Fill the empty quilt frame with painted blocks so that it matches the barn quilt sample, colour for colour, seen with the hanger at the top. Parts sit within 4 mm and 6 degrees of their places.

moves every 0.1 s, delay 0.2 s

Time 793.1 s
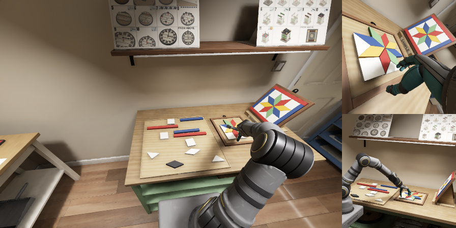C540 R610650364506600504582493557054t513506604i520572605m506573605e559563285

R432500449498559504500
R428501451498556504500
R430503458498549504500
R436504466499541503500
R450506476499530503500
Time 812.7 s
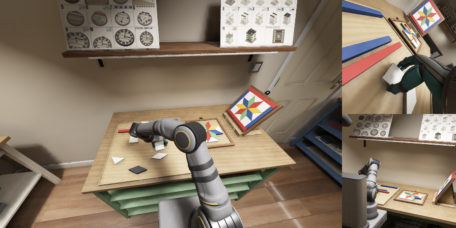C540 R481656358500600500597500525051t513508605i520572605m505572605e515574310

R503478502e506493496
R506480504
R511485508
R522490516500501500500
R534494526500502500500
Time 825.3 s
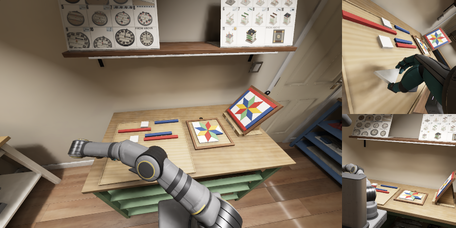C540 R429647335500600500579500561040t513512604i520568605m505562605e485591297

R588499549499497500500
R596500552499496500500t501503499
R600500554i499496500e564465503
R601500555500496499500t501502500e559471498
R601500556500496499500e554478496
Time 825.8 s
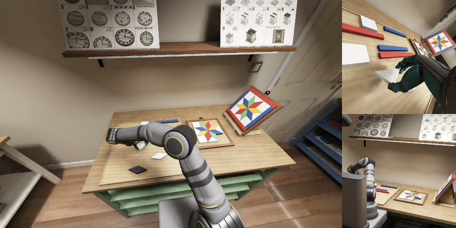C540 R459647353499600500576500565040t513513604i521568606m505562605e507574305

R601500556500496500500t500504500
R601500556500496500500i499495499
R601499556500496500500
R601499556
R601499556500497500500i499496500e538507509
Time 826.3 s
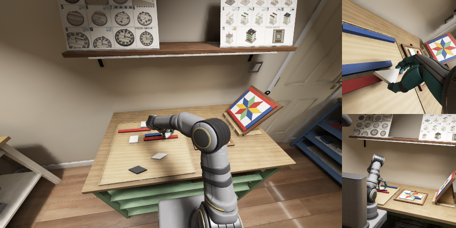C540 R498647375499600500573501569040t513512605i521567606m505562605e528565304

R600500556500496500500e538514513
R600500556501496500500e539520517
R597501554501496499500t501503500e537526519
R593502551501496499500e536532521
R583505545
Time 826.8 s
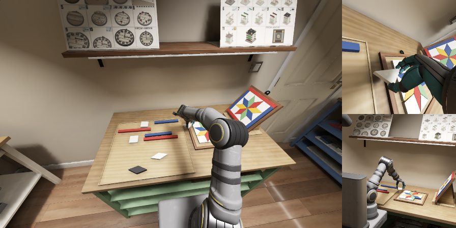C540 R541647400499600499569501572040t513513605i521567606m505563605e545570309

R570508538501497500500
R551509528t500504499
R533508519
R517505511
R507502505
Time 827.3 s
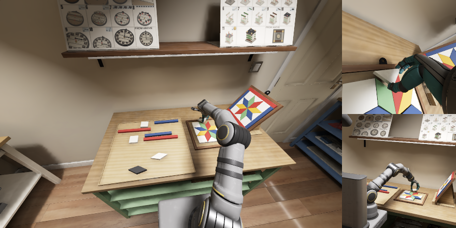C540 R567650414500600499566501575040t513513604i521567606m505563605e555583317

hold
hold
R500500500
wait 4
R499500500
hold
hold
R499499500
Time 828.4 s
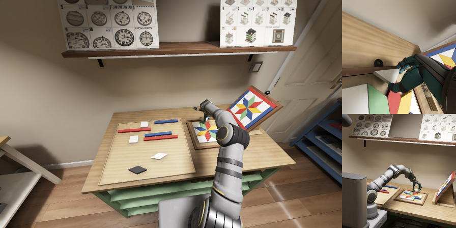C540 R568650415500600500566500575040t513513604i521567606m505563605e555584317

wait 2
R501503499502500502500
R501507497504501503500
R501510497504501503500
R500511498
R500510499
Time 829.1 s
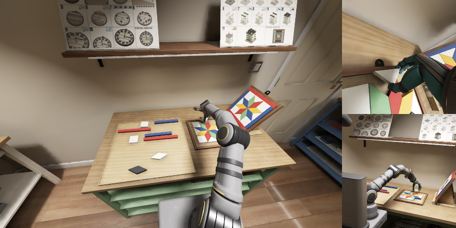C540 R568651415498600501566500575040t513513604i521567606m505563605e556584317

R501508500500500501500t501504500
hold
Rt501503500i499496499
R500501500t500501500i500499500
Rt500499500i500501500
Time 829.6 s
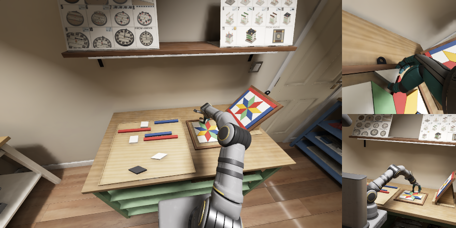C540 R568655415496600504567500574040t513513604i521567606m505563605e556584317

Rt500499500i500502500m500502500
Rt500498500i500502500m500503500
Rt500497500i500502500m500504500
Rt500496500i500504500m500505500
hold
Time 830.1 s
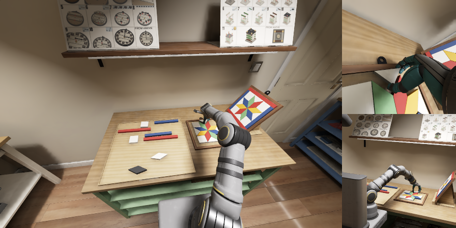C540 R568655415496600503567500574043t513511604i521570606m505564605e556584317

Ri499501500m500504500
Ri499499500
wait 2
R500493500t500499500m500502500
R500488499500498500500t500497500i500502499m500503500
R499488499498488500500t500496500i500504499m500505500
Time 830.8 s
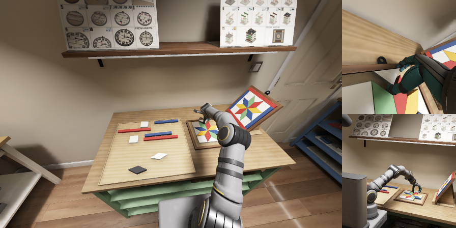C540 R568655415496600503567500574051t513507604i520572606m505571605e556584317

R498492499496474500500i500503500
R496497499492455499500
R495498499490441499500e539527494
R496497499491440499500
R497498499493448501500
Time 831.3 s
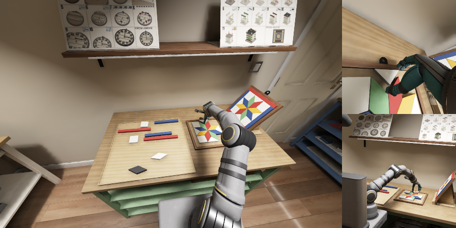C540 R567652414497600496542505591059t513504604i520575605m505576605e563586315

R499502499496465501500
R500507499
R500508497
R500506495
R499503492
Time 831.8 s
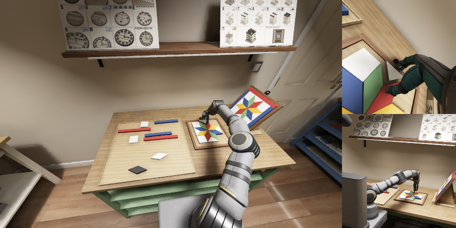C539 R568651414501599488489512599059t513504604i520575605m505576605e571593316

R497501489
R496500488
R495500488
R496500489
R496500490
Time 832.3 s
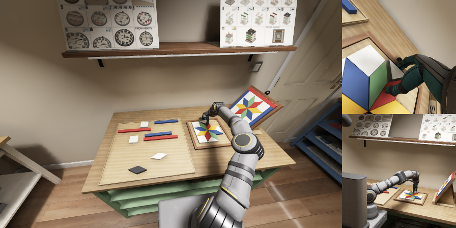C539 R567652411502599488487512598059t513504604i520575605m505576605e573590313

hold
R498498498
hold
hold
hold
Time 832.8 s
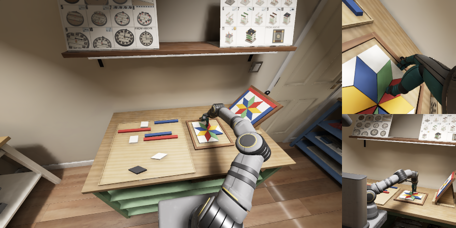C539 R566652408502599488487512598059t513504604i520575605m505576605e574587311

hold
R500493500
R500486500
R499480500
R498478500t500497500i500502500m500502500
R493484500
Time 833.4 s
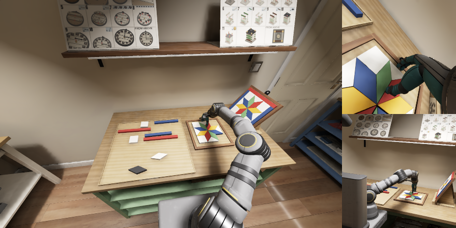C539 R566650408502599488487512598059t513504604i520575605m505576605e574586311

R486490500i500502500
R469496500501500500500
R451498500502500500500e486488502
R428500500503501500500e477484505
R410500500504501501500
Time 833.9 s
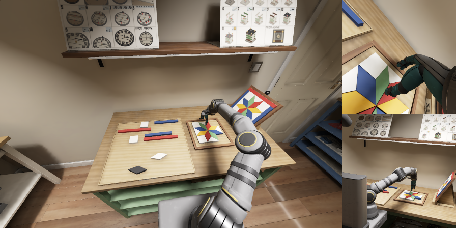C539 R562645408502599488487512598064t513501604i520577605m506578605e572584311

R396500500505502501500
R388499500505502501500
R384499500505502501500e442493517
R382499500505502501500e438501518
R382499500506502501500e434509518
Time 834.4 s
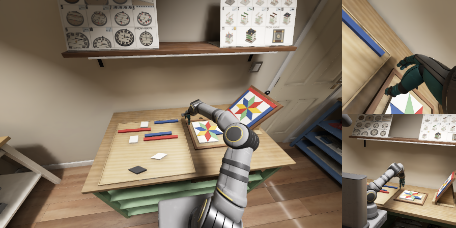C539 R528645409501600493489507599064t513501604i520577605m505578605e559577314

R382499499506501501500e430517516
R385499499506501501500e426526513
R390500499506501501500e424536509
R403503499505502501500
R418506499
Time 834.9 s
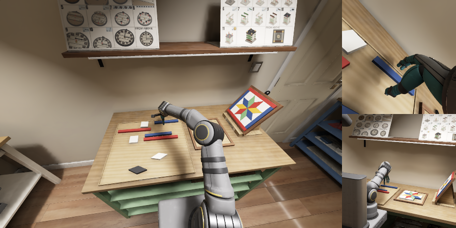C539 R478645409500600500491500600064t513501604i520577605m505578605e527584322

R441507499503501500500
R461506499
R480504499
hold
hold
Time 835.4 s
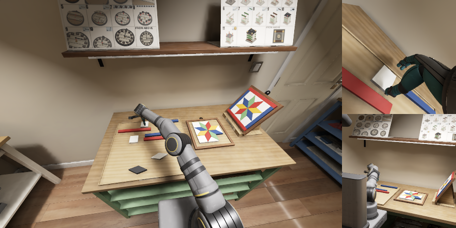C540 R449648408500600504493496600064t513501604i520577605m505578605e504602319

hold
hold
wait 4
R502499500
hold
hold
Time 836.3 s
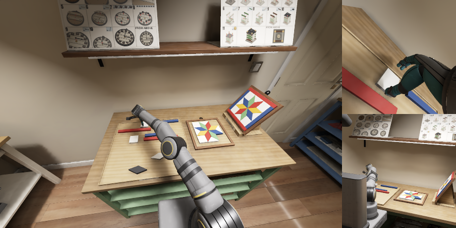C540 R447649408500600505492495600064t513501604i520577605m505578605e503603319

hold
hold
R503506500
R504513501501500500500
R504518501
R503518500t500504500i500498500m500497500
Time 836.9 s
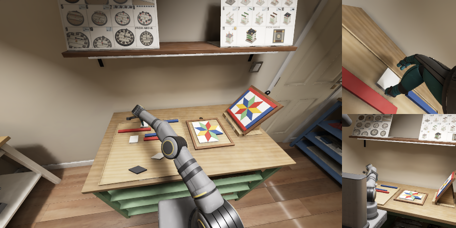C540 R448650408500600505493495600064t513501604i520577605m505578605e503603319

R502514499t500506500i500496500m500495500
R502509499i500496500m500495500
R501505498t500505500i500495500m500495500
R501502497t500501500i499500500m500499500
Rt500505500i500499500m500498500
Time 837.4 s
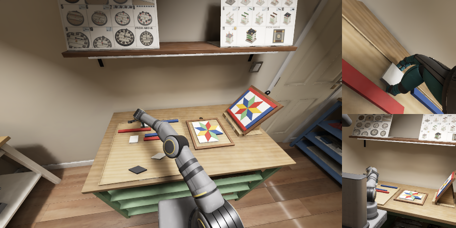C540 R448656407500600506493494600054t513506604i520573605m505573605e505602320

R501500498t500509500i500497500m500496500
Rt500510500i500496500
Rt500510500i500494500m500494500
hold
Rm500493499
R501499500i499495500
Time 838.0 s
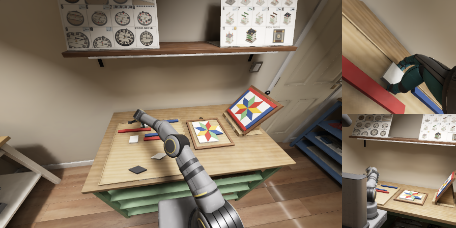C540 R448656407500600506493494600051t513508605i520573605m506572605e506601320

R501493500m500494499
R501486500
R502479500
R503477500
R507478500
R514482501
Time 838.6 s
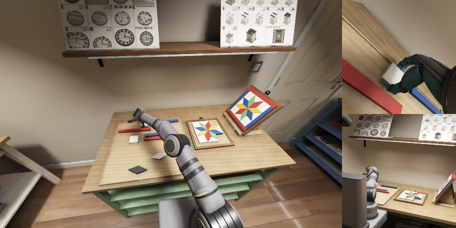C540 R448653407500600506492494600051t513508605i520572605m506572605e506600320

R530488502
R549493502e545466504
R572497503
R590498503499499501500
R604499503499498500500
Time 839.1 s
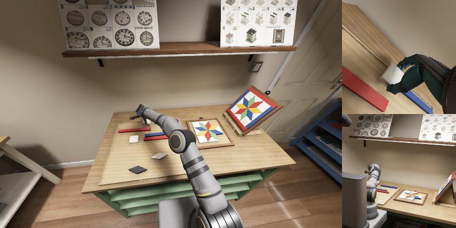C540 R456647407500600506493494600051t513508605i520572605m506572605e513592321

R613500503
R617500503e569477482
R618500503499499500500
R618500504
R618500504500498500500
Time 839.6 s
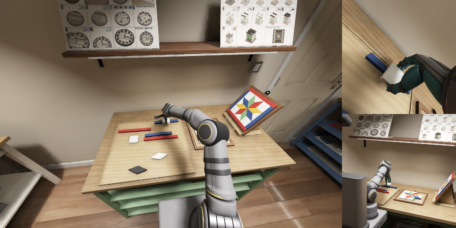C539 R496645410500600506491494599051t513508605i520572605m506572605e541576318

R618500504e564515481
R618500504e563525482
R615501505500499500500
R610503504
R597507503500499500500
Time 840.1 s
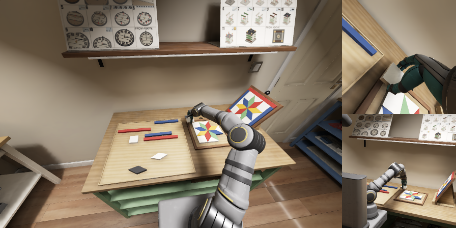C539 R542645412499600506489494599051t513508605i520572605m506572605e566578311

R582509502500499500500
R560509502
R540508501
R521505501
hold
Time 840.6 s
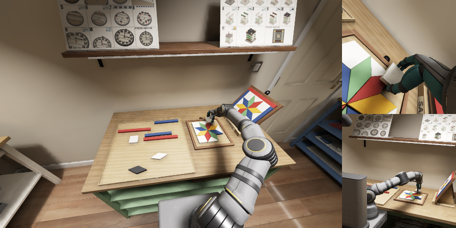C540 R578649413499600505488495599051t513508605i520572605m506572605e579595307

hold
Rt501510499
R500499500
hold
hold
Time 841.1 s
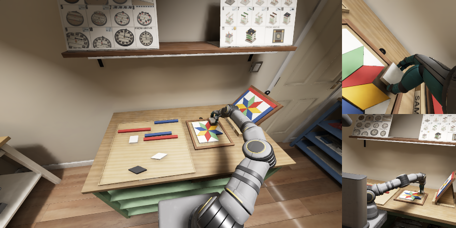C540 R582651413499600505487495599051t513508605i520572605m506572605e579596308

hold
hold
R499500500
hold
hold
R499500500
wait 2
R499503502500498500500
R498507504
R498510504500498500500
R498512502
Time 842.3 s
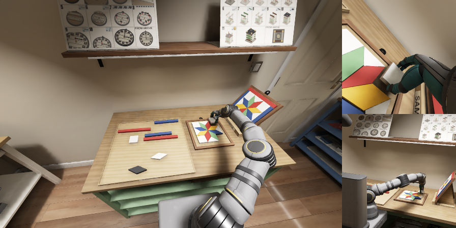C540 R582651413499600505487495599051t513508605i520572605m506572605e579597308

R499511501
R499508500
R498505500
Rt500508500i500497500m499496500
Rt500503500i500499500m500499500
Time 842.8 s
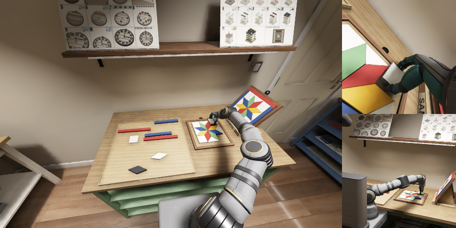C540 R581655414499600505485495599051t513508605i520572605m506572605e579598309

R499500500t500499500i500501500m500501500
Rt500499500i500501500
Rt500498500i500502500m500502500
Rt500498500i500503500m500503500
Rt500498500
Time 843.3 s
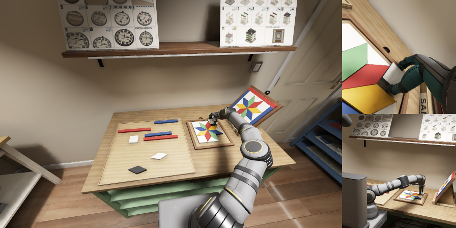C540 R580656414499600505485495599054t513506605i520573605m505573605e579598309

Rt500498500i500501500m500501500
R500499500499500499500
R500498501495500499500
R500496502490500498500
R499496503487499498500
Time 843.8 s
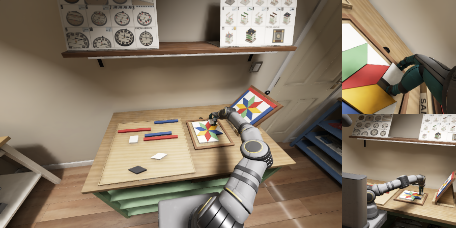C540 R580656414500600505485495599059t513504605i520576605m505575605e579598309

R499496502486500498500
R500497498
R500497493494500499500
R501498489
R501499488
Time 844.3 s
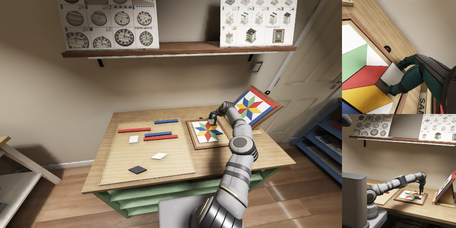C540 R581654413502599489485511598059t513504605i520576605m505575605e572601316

R502500489
R501500491
R501499495
R500497498
hold
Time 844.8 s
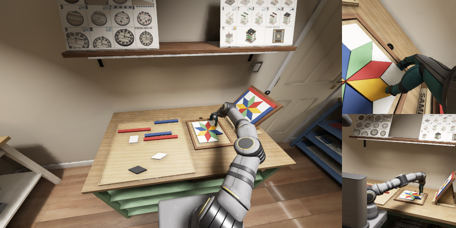C540 R581654410502599489485512598059t513504605i520576605m505575605e575598313

hold
hold
hold
R500493501
R500486501
R499481500
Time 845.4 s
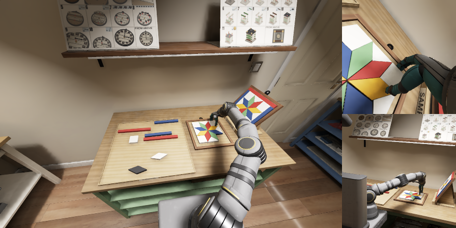C540 R581653409502599488485512598059t513504605i520576605m505575605e575597312

R497480499t499497500i500502500m500503500
R493485498e501494497
R487491497m500502500
R472496493t500499500
R455498488501500500500
